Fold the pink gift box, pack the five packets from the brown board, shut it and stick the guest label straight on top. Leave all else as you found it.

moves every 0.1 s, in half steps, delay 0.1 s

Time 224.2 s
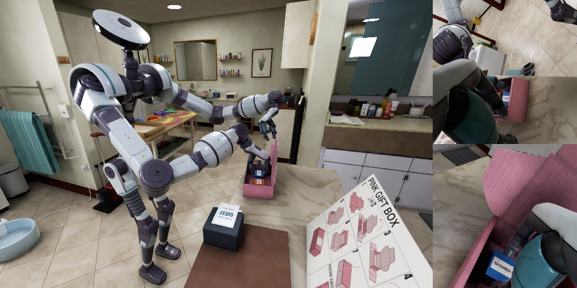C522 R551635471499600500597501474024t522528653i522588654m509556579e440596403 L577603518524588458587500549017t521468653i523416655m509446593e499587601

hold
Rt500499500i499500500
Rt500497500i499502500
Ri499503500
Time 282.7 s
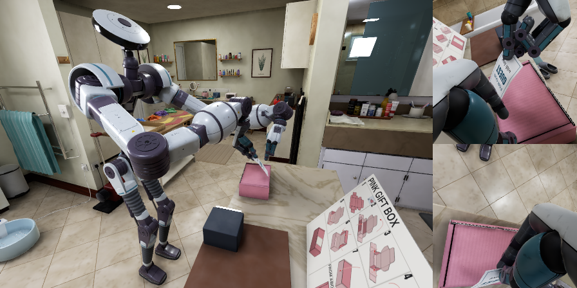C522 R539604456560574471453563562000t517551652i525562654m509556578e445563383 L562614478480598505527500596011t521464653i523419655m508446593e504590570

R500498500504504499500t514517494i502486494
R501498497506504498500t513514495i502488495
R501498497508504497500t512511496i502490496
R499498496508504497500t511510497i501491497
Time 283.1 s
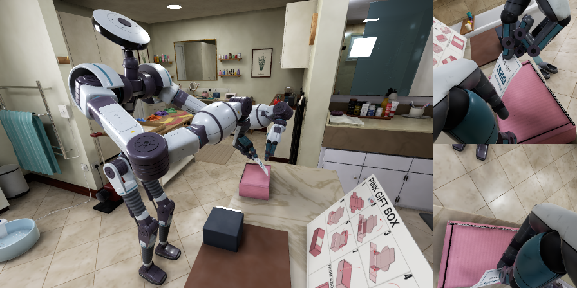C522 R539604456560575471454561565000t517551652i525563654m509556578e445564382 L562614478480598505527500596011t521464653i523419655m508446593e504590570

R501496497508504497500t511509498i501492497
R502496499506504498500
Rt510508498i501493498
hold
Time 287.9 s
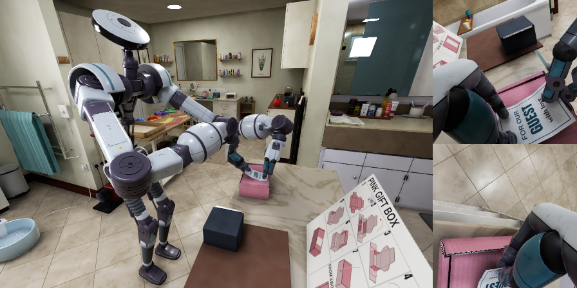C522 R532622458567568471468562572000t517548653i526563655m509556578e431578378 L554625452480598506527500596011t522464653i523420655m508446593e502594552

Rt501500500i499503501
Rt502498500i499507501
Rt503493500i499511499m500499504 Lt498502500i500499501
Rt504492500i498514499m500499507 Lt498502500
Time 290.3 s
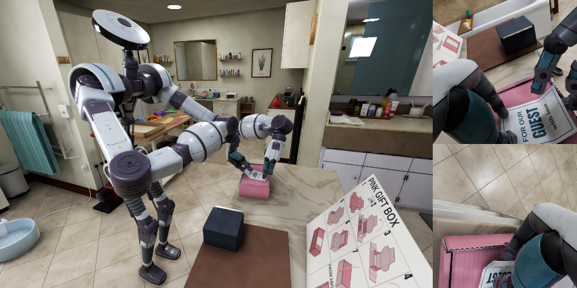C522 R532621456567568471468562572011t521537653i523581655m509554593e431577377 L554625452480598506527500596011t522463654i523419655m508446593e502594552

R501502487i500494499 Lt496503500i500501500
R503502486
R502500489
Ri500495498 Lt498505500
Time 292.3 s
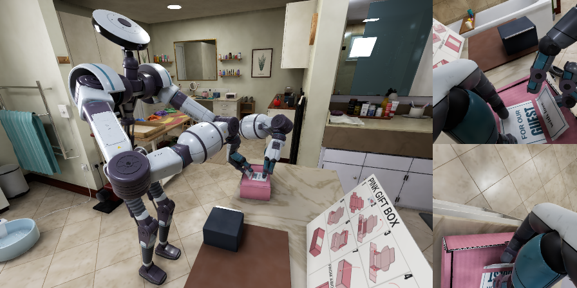C522 R533621454567569472465563569010t521537653i523579655m509554593e431576377 L554623452479598505524500597016t520469654i523420655m508446593e502594553

R502502513490488507500 L495494577500498500500t501496499
R500506514491488508500 L496502585t501495499
R504504512493488507500 L498506574
R505502511492488506500 L500516553
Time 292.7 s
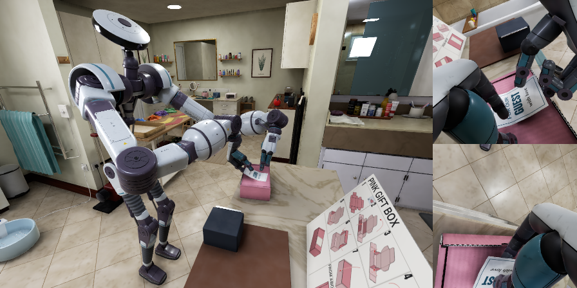C522 R533622457566570473456565562010t521537653i523579655m509554593e435574379 L553621467480598505523500597013t521466653i523420655m508446593e500597564

R502506511493492505500t500503500i500498500 L497528531
R497508507495496503500t500504499i500497499m500500499 L499530516
R497508502t500502500i500499500m499500500 L499524506
Rt500502500i500498500
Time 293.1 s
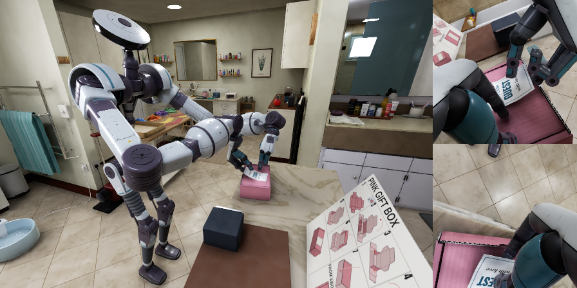C522 R533622459566571474452566557006t521540653i524577654m509554593e439573381 L553625473480598504523500597012t522465653i523420655m508446593e498599571

R496506501t500502500m500500499
R494510502t500501500i500500501m501500500
R494510502t500503500i500498500
Rt500504500i501495500m500500501
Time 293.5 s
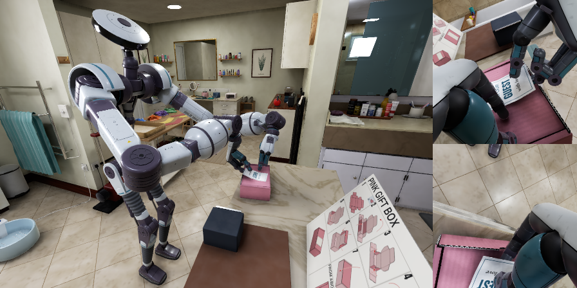C522 R532624459566571474452566557004t521541653i524576655m509554592e438573381 L553625473480598505523500597011t522464653i523420655m508446593e498599571

Rt500504500i501495500
Rt500504500i501495500
Rt500504500i501495500 Lt499500501
Rt500504500i500495500
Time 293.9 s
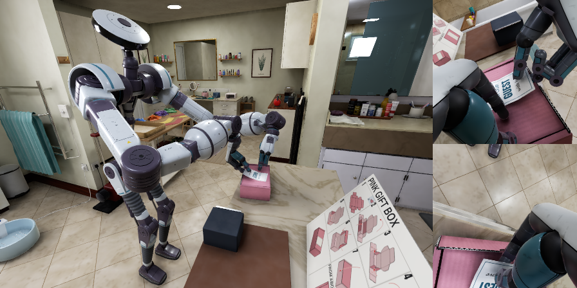C522 R532624459566571474452566557000t522547653i525569655m509554593e438574381 L553625473480598505523500597011t522464653i523420655m508446593e498599571

Rt500504500i500496500
Rt500502499i500498499
Rt500505498i501494498m500500497
Rm500499496 Lt499501500
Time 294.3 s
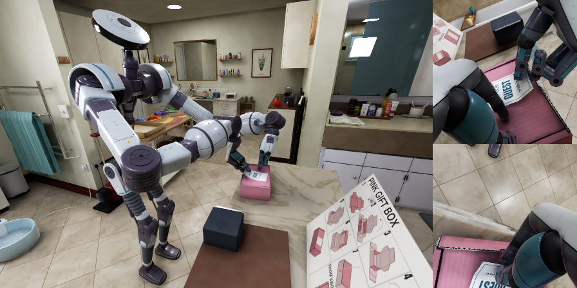C522 R532624459566571474452566557000t521548653i525567655m509554592e438574381 L553625473480598505523499597011t521464654i523420655m508446593e498599571

Rt500506498i501494498m500499496
Rm500500496
R501500497t501506498i501494498m500500496 Lt499502500
Rm500500496
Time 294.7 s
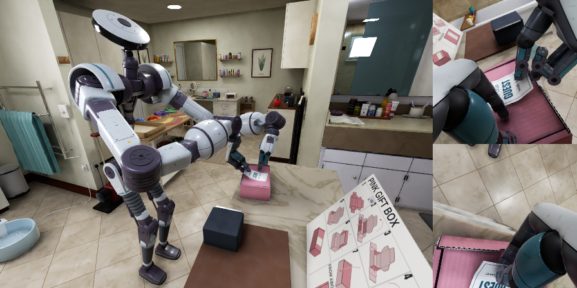C522 R532624459566571474452566557000t521549653i525566655m509554587e438574381 L553625473480598505523499597011t522464653i523420655m508446593e498599571

Rm500500496
Rt501507498i501493497m500500496
Rt501504499i501496498
Rt501505499i501494498m500501498
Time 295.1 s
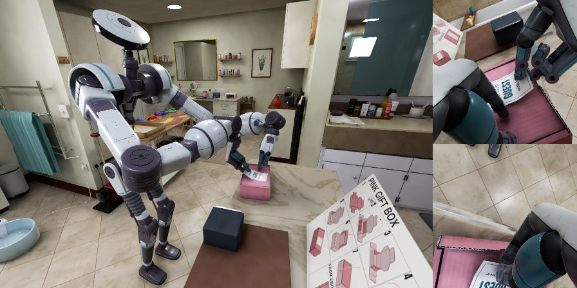C522 R532624459566570474452566557000t521550653i525566655m509554582e438574381 L553625473480598505523499597011t522464653i523420655m508446593e498599571

Rt501506498i501493498m500501498 L500514500
R500500500t501507498i501492498m500501498
R502494499501500502500t501504499i501495499
R506488498502500503500t502505499i501494498
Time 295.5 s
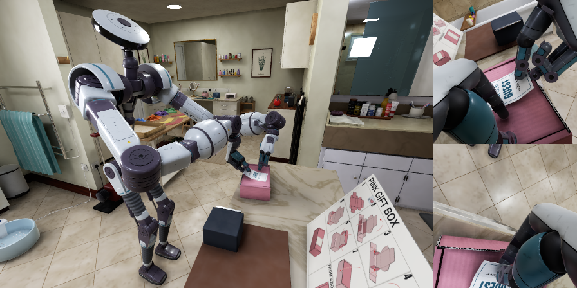C522 R532624459566571474452566557000t521550653i525566655m509555580e438574381 L553625473480598505523499597011t522464653i523420655m508446593e498599571

R508482497t502504499i501496498m500500501
R508484497501500504500m500500502
R508482497501500504500 Lt498502500
R508480497501500504500i500494499
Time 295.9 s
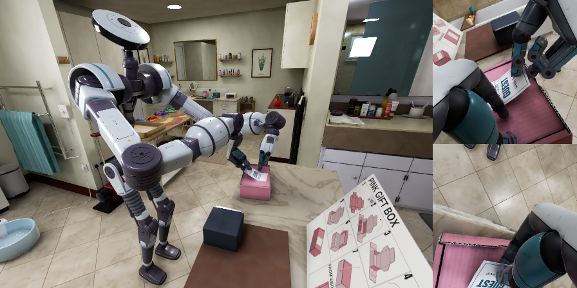C522 R533621459564572474450565558000t521550653i525566655m509555581e439572381 L553625473480598505523499597011t522464653i523420655m508446593e498599571

R508478497502500503500i500495499m500500501
R508478497502500503500t501505498i501494498 Lt498502501
Rt501506498i501492497m500500499
Rt502507498m500500498
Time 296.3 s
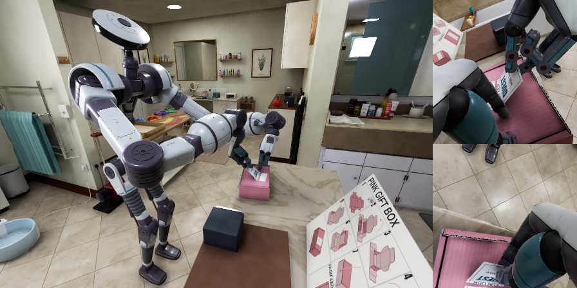C522 R535617458562574475449563558000t521550653i525567655m509555582e441570382 L553625473480598505523500597011t522464653i523420655m508446593e498599571

Rt502508498i502490497m500501497 L498516501i499500500
R500498500t502509497i502490496
Lt497503501
Ri501489496
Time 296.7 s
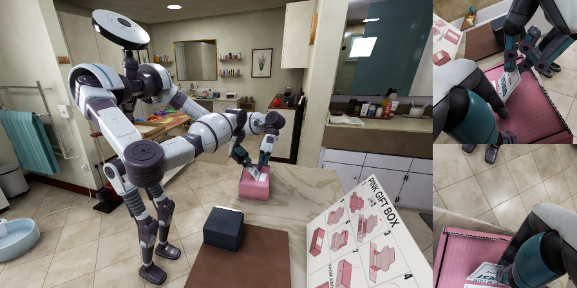C522 R535616458562574475448563558000t521550653i525566655m509556579e441570382 L553625473480598505523499597010t522463653i523420655m508446593e498599571

L500518500t497504501
L500520500t497504500
hold
Lt497504500
Lt497504501i500499500
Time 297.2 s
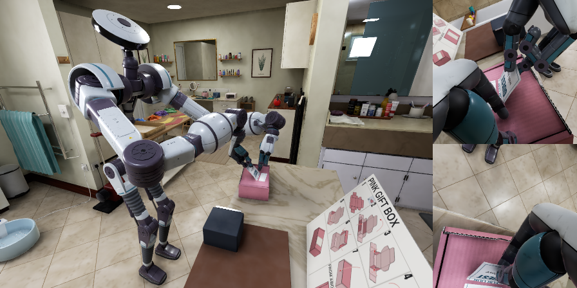C522 R535616458562574475448563558000t521550653i525566655m509556579e441570382 L553625473480598505523499597011t522464653i523420655m508446593e498599571

hold
R501498502501500502500
R504496499501502504500
R511494498502502506500 Lt496505501
R512492496503502508500
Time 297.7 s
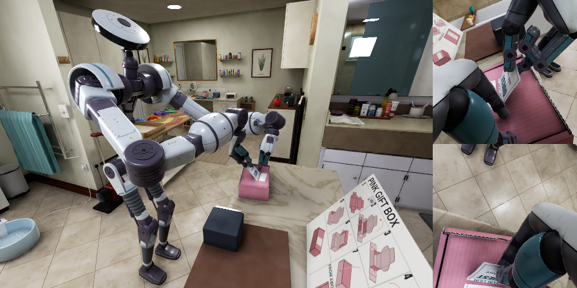C522 R535616458561575475448562559000t521550653i525566655m509556579e441570382 L553625473480598505523499597011t522464653i523420655m508446593e498599571

R514492495504502509500
R514492495504502509500t503506498i501494498
R514492495503502508500t503507498i501493498e512486504
R511492495502502506500t502504499i500496499
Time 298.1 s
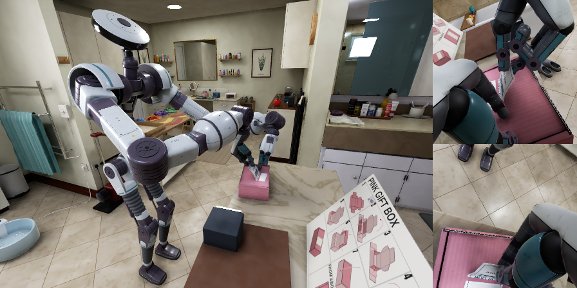C522 R537615457556579476445557561000t521550653i525565655m509556579e444568384 L553625473480598505523499597011t522464653i523420655m508446593e498599571

R511492495503502505500t502506499i501495498m500500501
R511492498t502507498i501493497
R512490496502500503500i501491497
R511488498501500504500t503508498i502490497m500500499 Lt496505501i499499501
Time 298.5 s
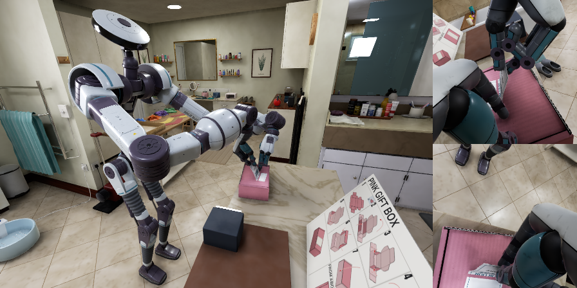C522 R539613456553581477444554563000t521550653i525567655m509556580e445567384 L553625473480598505523499597011t522464653i523420655m508446593e498599571

R511488498501500504500t503509497i502488496
Ri502490496
hold
hold
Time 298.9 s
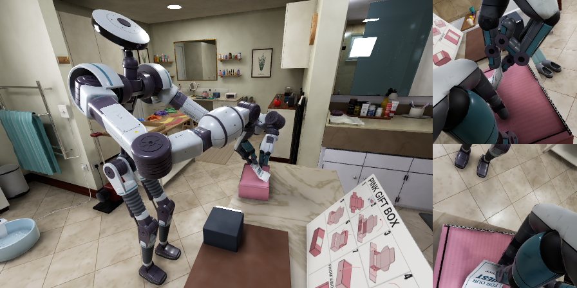C522 R540611456552583478443553563000t522550653i525565655m509556579e447565385 L553625473480598505523500597011t522464653i523420655m508446593e498599571

hold
R503502498 Li499498500
Lt495506500
Li499497499
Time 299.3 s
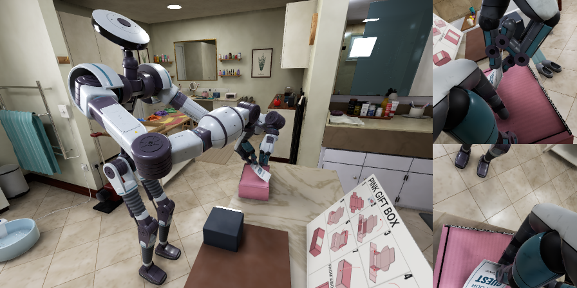C522 R540611456552583478443553563000t522550653i525566655m509556579e447565385 L553625473480598505523500597011t522464653i523420655m508446593e498599571

R506504498
hold
Lt496505501
hold
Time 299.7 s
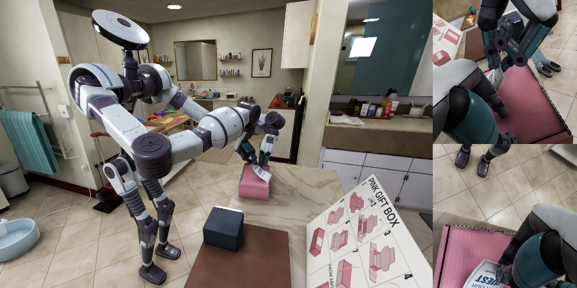C522 R540612456552583478443553563000t522550653i525566655m509556579e447565385 L553625473480598505523499597012t521465653i523418654m508446593e498599571

hold
R493510497496490501500 L500504500i500500501
R483516497492480498500 L500490500498502501500t496505502
R477520499489474498500 L504476495
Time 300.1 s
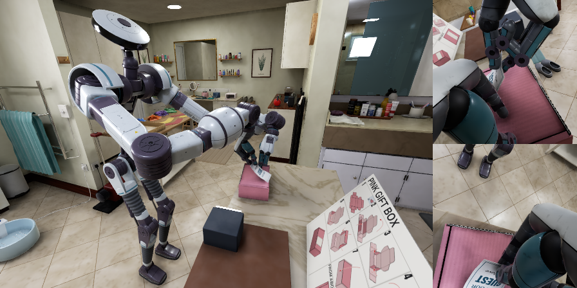C522 R539613455553582479439554558000t522550653i525566655m509556579e446566385 L553625473480598505523499597016t518468654i523418655m508446593e498599571

R476516500488474496500 L507464485498502501500t500500501i500502500
R474518501486474497500t502505499i501493498 L512460475t503496499
R474520498489476498500t501503499i500496499m500500501 L517464471t504496499
R484514499493484500500m500499502 L515478480t503497499
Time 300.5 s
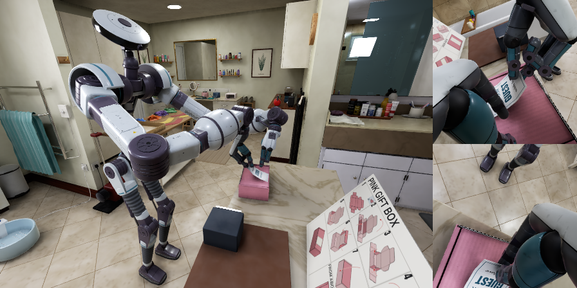C522 R534616456559579482432560541000t522550653i525566655m509556579e445565383 L555617469480598505524500597013t520466654i523419655m508446593e502595566

R494508499m500499503
hold
hold
R498502501
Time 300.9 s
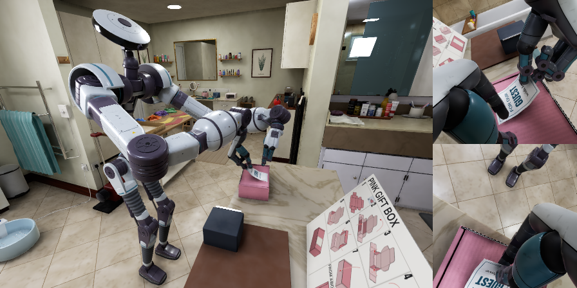C522 R534617455559579483430561538000t522550653i525566655m509555582e444565382 L556616468480598505524500597012t521464653i523419655m508446593e502594565

hold
hold
R497504499 L499504498
R496502501
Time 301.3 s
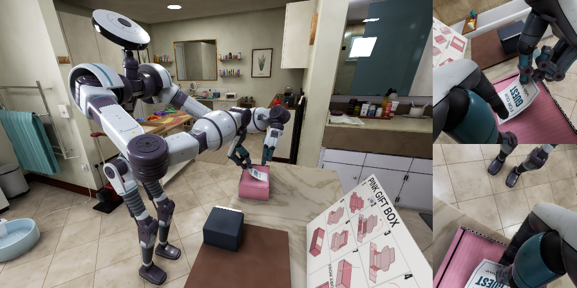C522 R533617455559579483430561538000t522550653i525566655m509555582e444565382 L556616468480598505524500597012t521464653i523419655m508446593e502594565

hold
hold
hold
hold
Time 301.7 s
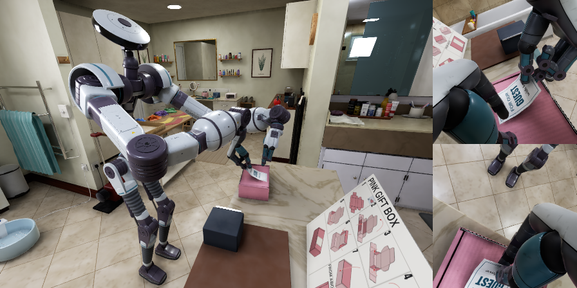C522 R533617455559579483430561538000t522550653i525566655m509555582e444565382 L556616468480598505524500597012t521464653i523419655m508446593e502594565

R498510501499500496500 L495504493
R496518501499500491500 L492506488
R491522501496500488500 L487506485
R493518500496502488500 L487506485
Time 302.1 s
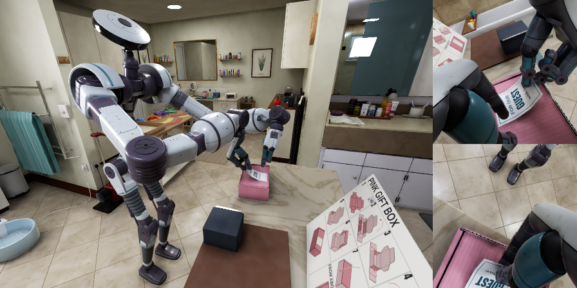C522 R532619456562577482433563538000t522550653i525566655m509555582e443566382 L555617466480598505524500597012t521464653i523420655m508446593e502594564

R494518502496502488500 L490506485
R496520501498502489500 L491508487
R496514501498500494500 L494504492
hold
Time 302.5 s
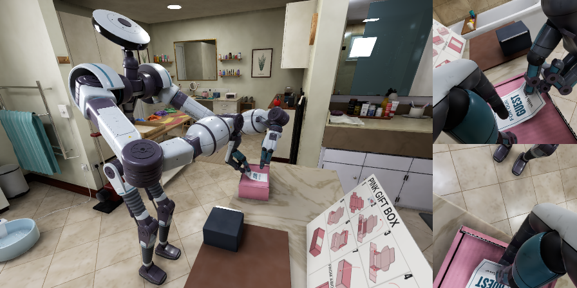C522 R531623456567571479438569537000t522550653i525566655m509555582e440569380 L553618463480598505524500597012t521464653i523419655m508446593e501595563

hold
hold
hold
hold
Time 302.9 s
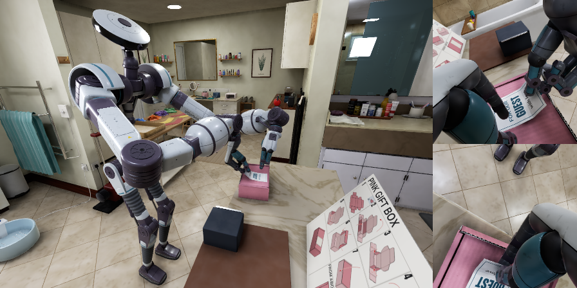C522 R531622456568571480438569537000t522550653i525566655m509555582e440569380 L553618463480598505524500597012t521464653i523420655m508446593e501595563

hold
R503500501
L500498500
hold
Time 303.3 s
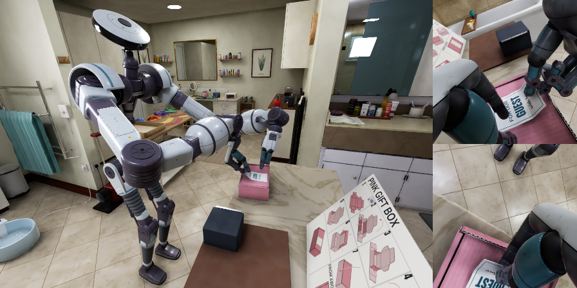C522 R531622456568571480438569537000t522549653i525566655m509555582e440569380 L553618463480598505524500597012t521464653i523420655m508446593e501595563

hold
hold
L491512477500502500500
L480520453
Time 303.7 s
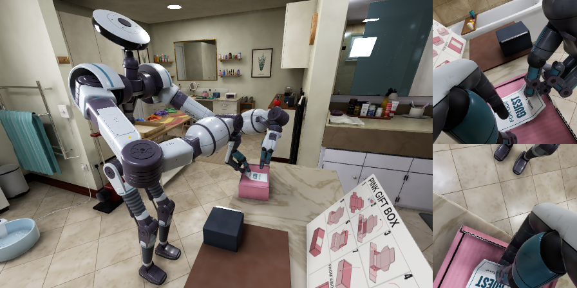C522 R532622456567571480438569537000t522549653i525566655m509555582e440569380 L553617463480598505524500597012t521464653i523420655m508446593e501595563

L474528438
L479526444
L486528466
L495528489
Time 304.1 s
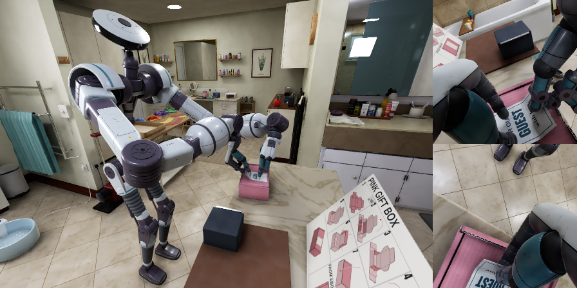C522 R532622456568571480438569537000t522549653i525566655m509555582e440569380 L548623451480598506525500597012t521464653i523420655m508446593e500597555

L501528502
L501524502
L500524500
Ri501494498
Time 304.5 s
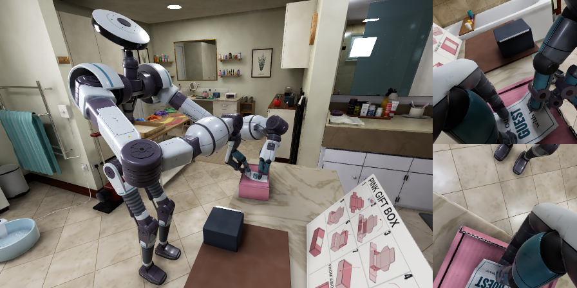C522 R531622456568571480438570537000t522549653i525566655m509555582e440569380 L548625451480598505525500597011t522464653i523420655m508446593e499598555

Rt501506499i501493498 Lt499500500
Rt501507498i501492497m500500498
Rt502508498i502491497 L499524503t499499500
Rt501505498i501495498
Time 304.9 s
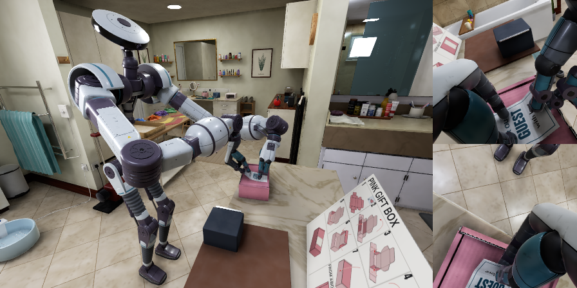C522 R531623456568571480438569537000t522550653i525566655m509555581e440569380 L548625451480598505525500597012t522465653i523420655m508446593e499598554

R506496498t500501500i500498500m500500501
R507494495t500499500i499500500 Li500499499
R508492494i500501500 Li499499499
R510494493t500499500m500500501 Lt498499501
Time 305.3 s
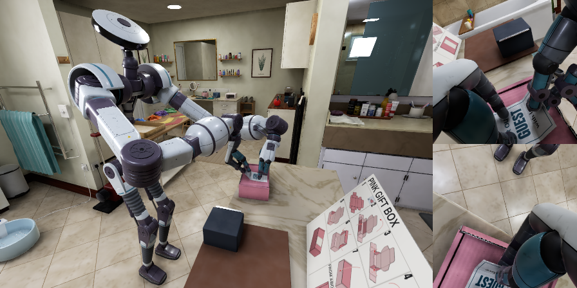C522 R531622456568571480438569537000t522548654i525565655m509555581e440569380 L548625452481598505525500597011t522464653i523419654m508446593e499598555

R510494493i499505500 Lt499499500i500502500
R510496493t500498500i499507500 Lt500496499i501506499m500500497
R507498493t500494499i498513499m500499503 Lt500492498i501509498m501501496
Rt500493500i498515498m500499507 Lm501500496
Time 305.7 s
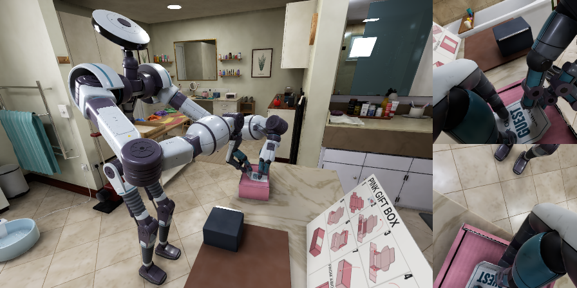C522 R533621455568571480438569537000t521546654i524568656m509555582e440568380 L548625452481598506525499597008t522463653i524423654m508446591e499598555

R503500498t500496500i499513498m500500504 Lm500500496
Ri499508499m500500503 Lt499504501i499492502m500500503
Rm500500503 Lt498505502i498490503m500500503
Ri499500500 Lt497506502i498489503
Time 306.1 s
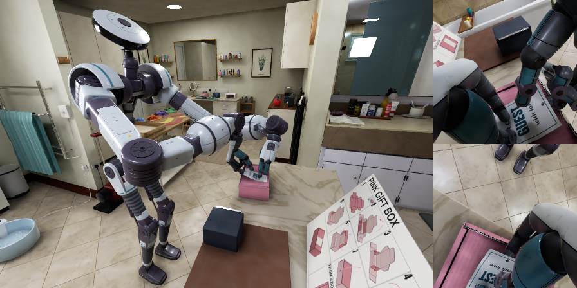C522 R533621454568571479438570537008t521540653i523583653m509554588e440568380 L548625452481598506525499597006t523461652i524425653m509446590e499598555

Ri500498501m500500503 Li499492502m500499503
Ri500496501m500500503 Lt497505501i499493502
Ri500496501 Lt497505501i499493501
Ri500496501 Lt497505501
